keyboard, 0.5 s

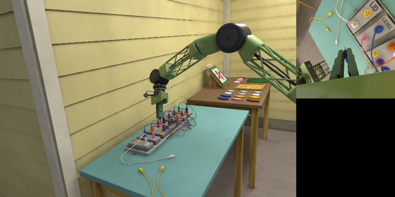R 27 419 1124, -9 85 -52, -53 40 74, 11. Base. Camera 1400, -2 26 97, 100 8 0

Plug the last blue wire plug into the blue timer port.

> d12 r3 w94 i19 e19 l24 x11
